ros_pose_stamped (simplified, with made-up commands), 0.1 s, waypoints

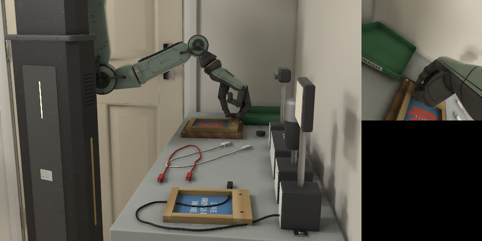R 304 -414 58, 0 0 -100, 21 -98 0, 19, tips 22 37 148, 31 76 150, 7 75 149, -14 50 72. Base. Camera -1142 -960 373, 87 45 -22, 46 -89 -1
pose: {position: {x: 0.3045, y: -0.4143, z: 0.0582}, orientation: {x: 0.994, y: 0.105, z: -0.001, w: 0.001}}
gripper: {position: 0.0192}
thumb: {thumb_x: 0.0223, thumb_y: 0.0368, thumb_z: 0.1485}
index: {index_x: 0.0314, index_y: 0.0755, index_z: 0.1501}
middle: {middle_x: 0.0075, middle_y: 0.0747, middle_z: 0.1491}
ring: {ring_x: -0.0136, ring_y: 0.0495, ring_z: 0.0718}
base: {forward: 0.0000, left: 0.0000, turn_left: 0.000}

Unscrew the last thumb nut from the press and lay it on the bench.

pose: {position: {x: 0.3045, y: -0.4143, z: 0.0622}, orientation: {x: 0.939, y: 0.345, z: -0.002, w: 0.001}}
gripper: {position: 0.0048}
thumb: {thumb_x: 0.0203, thumb_y: 0.0578, thumb_z: 0.1413}
index: {index_x: 0.0286, index_y: 0.0637, index_z: 0.1469}
middle: {middle_x: 0.0075, middle_y: 0.0657, middle_z: 0.1461}
ring: {ring_x: -0.0136, ring_y: 0.0505, ring_z: 0.0688}
